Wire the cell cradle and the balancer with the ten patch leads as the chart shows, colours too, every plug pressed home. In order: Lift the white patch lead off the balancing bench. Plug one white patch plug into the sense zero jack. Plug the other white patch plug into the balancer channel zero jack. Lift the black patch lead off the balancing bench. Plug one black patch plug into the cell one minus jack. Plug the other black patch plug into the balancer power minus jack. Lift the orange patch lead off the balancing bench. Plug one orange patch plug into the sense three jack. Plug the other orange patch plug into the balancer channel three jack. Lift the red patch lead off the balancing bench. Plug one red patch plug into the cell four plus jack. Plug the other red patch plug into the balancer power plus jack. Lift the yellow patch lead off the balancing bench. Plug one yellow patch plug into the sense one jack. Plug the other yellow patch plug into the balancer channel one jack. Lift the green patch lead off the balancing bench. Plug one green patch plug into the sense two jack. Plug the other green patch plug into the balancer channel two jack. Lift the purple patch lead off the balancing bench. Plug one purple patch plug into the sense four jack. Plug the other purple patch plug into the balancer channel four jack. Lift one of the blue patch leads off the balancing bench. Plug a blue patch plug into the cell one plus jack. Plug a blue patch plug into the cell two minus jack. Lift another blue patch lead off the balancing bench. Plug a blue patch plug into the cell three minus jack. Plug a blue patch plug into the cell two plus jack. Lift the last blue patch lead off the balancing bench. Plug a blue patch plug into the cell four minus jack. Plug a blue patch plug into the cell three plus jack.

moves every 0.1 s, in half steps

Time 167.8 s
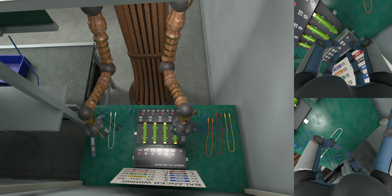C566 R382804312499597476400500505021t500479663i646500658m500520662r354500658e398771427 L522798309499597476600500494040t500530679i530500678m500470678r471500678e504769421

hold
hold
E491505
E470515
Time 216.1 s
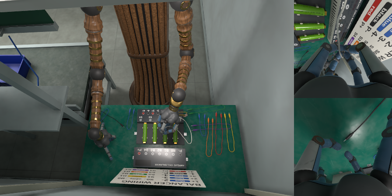C566 R381851310500600500595500530021t500480663i646500657m500520663r360500663e383763413 L493797313465572440583496445006t500513676i511503676m499487675r486499676e541776453

Le466504500
Le468504500
hold
Le474504497
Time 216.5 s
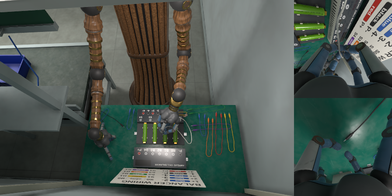C566 R381851310500600500595500530021t500480663i646500657m500520663r360500663e383763413 L493797313465572440583495445006t500513676i511503676m499487675r486499676e537777454

hold
Le476502497
hold
Le480500497
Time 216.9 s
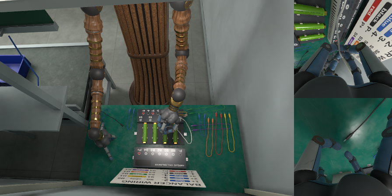C566 R381851310500600500595500530021t500480663i646500657m500520663r360500663e383763413 L493797313465572440584495445006t500513676i511503676m499487675r486499676e533777454

hold
Le482502495
hold
hold
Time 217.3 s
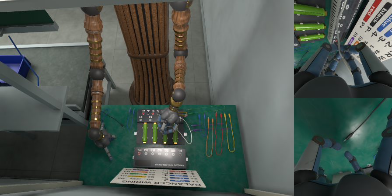C566 R381851310500600500595500530021t500480663i646500657m500520663r360500663e383763413 L493797313465572440584495445006t500513676i511503676m499487675r486499676e531777455

hold
hold
L506504492506504496500
L511508479510508493500
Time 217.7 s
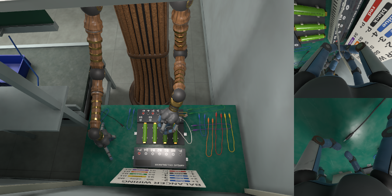C566 R381851310500600500595500530021t500480663i646500657m500520663r360500663e383763413 L493797313465574442583495444006t500513676i511503676m499487675r486499676e529777452

L516510467515512489500
L520512459521516485500
L520512455523518485500
L522514455523520485500i482500488m497516490e434466383
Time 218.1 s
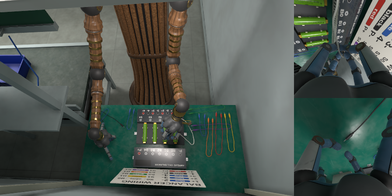C566 R381852310500600500595500530021t500480663i646500657m500520663r360500663e383763413 L497801304466584457575497434006t500512676i511503676m499487675r486499676e513774433

L524514455525520483500
L524512455525518483500
L520512455523518483500
L522512453523518483500
